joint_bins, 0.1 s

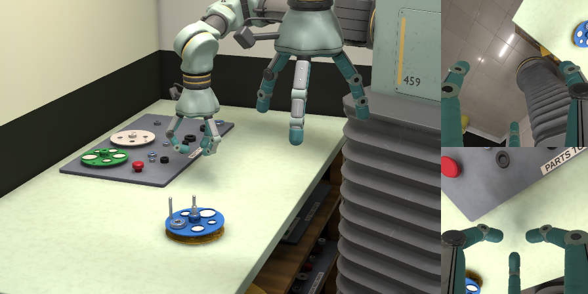R joints 100 102 -111 130 -129 99 36, 255 -472 864, 0 1 -100, -80 60 0, 37, tips 0 -27 133, 23 13 132, -23 13 133. L joints 118 14 -99 78 -101 115 -66, 517 44 1122, 0 0 -100, 0 -100 0, 142, tips 0 82 147, 71 -41 147, -71 -41 147. Torso joints 337. Base. Camera 1269 656 1430, -65 -68 -34, -72 69 -1

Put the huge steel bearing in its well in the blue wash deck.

126 141 130 124 128 127 119 68 128 128 128 128 128 128 128 128 128 128 128 128 128 128 128 128 255 128 128 128 128 128 128 128 128 128 128 128 128 128
